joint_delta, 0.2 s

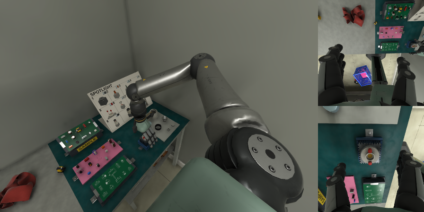R joints 102 49 -118 110 -71 4 -42, 470 -279 87, -5 0 -100, -98 -19 5, 126, tips 0 -74 146, 23 75 147, 0 73 147, -23 75 147. L joints 150 5 -146 69 -83 70 -144, 564 176 503, 0 0 -100, 0 -100 0, 126, tips 0 76 145, 23 -74 147, 0 -74 147, -23 -74 147. Torso joints 743. Base. Head -44 41. Camera 116 -60 678, 54 -53 -65, -69 -72 0

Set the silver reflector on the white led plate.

R503502501503497502500500t500501500i500496500m500498500r500496500 L500500501500500500500500 B500500500
